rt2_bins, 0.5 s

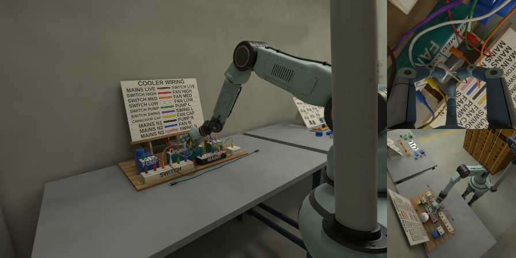R 740 42 914, 81 29 -52, 48 20 86, 24, tips 0 -21 132, 17 10 132, -17 10 132. Base. Camera -175 567 1227, 82 -53 -22, -55 -83 -6

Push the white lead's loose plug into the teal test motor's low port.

0 74 109 173 109 143 141 210 128 131 128 128 128 128 128 128 128 128 128 128
